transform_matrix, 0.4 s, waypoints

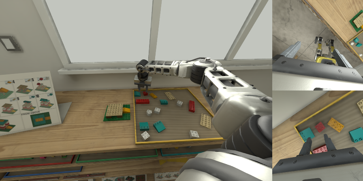R 553 -394 72, 18 -19 -97, -72 -69 0, 42. L 338 221 397, 0 0 -100, 0 -100 0, 110. Base. Head -33 35. Camera 114 -48 458, 69 -45 -57, -54 -84 0
right matrix: 0.670 -0.721 0.175 0.553 -0.696 -0.693 -0.188 -0.394 0.257 0.004 -0.966 0.072; gripper: 0.042
left matrix: 1.000 0.000 0.001 0.338 0.000 -1.000 0.000 0.221 0.001 0.000 -1.000 0.397; gripper: 0.110
base: 0.000 0.000 0.000
head: -0.576 0.610

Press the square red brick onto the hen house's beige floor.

right matrix: 0.907 -0.343 0.244 0.561 -0.331 -0.939 -0.089 -0.428 0.259 0.000 -0.966 0.063
